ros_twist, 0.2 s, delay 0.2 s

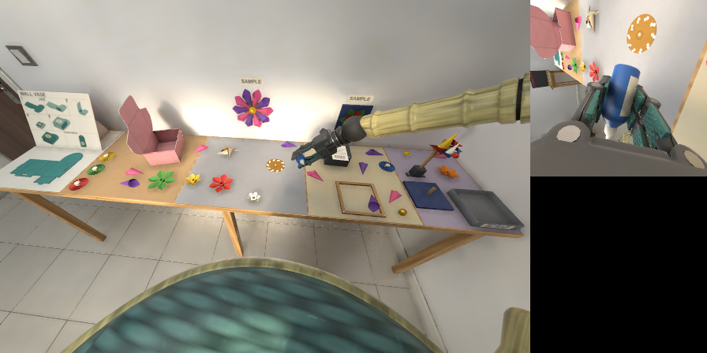R 694 15 945, -9 72 -68, -10 -69 -72, 36. Base. Camera 127 19 1449, 65 16 -75, 25 -97 0

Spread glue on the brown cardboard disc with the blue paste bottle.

twist: {linear: {x: -0.092, y: -0.096, z: -0.051}, angular: {x: -0.12, y: 1.27, z: -0.33}}
gripper: {position: 0.031}
cmd_vel: {linear: {x: 0.000, y: 0.000}, angular: {z: 0.00}}
